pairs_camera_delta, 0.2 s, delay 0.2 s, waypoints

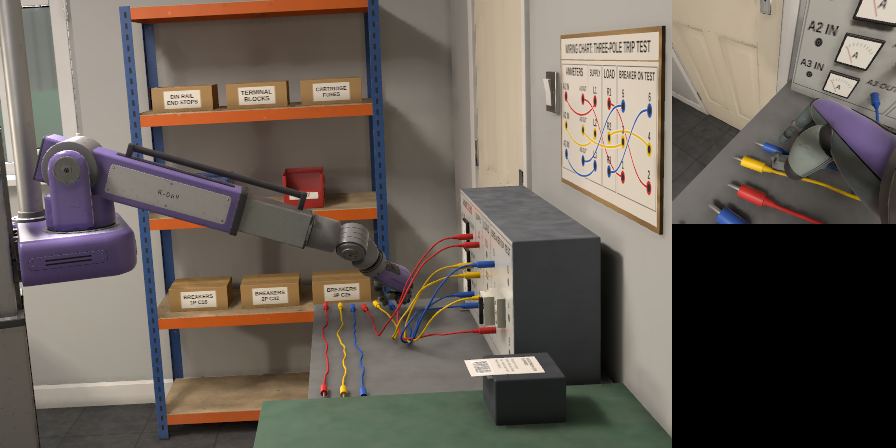R 133 178 2143, -5 77 64, 99 -4 14, 3, tips 15 31 122, 16 64 122, 7 36 87, -8 32 78, -18 32 71. Base. Camera 1391, -5 -98 -18

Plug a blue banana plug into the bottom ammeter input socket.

position x=-2 y=+8 z=+3 rotation rx=+0.1 ry=-0.1 rz=+0.0 grip=-3 thumb thumb_x=+0 thumb_y=+4 thumb_z=-1 index index_x=+0 index_y=-4 index_z=-1 middle middle_x=+0 middle_y=+0 middle_z=-1 ring ring_x=+0 ring_y=-1 ring_z=-1 little little_x=+1 little_y=+0 little_z=-1 | base forward=+0 left=+0 turn_left=+0.0
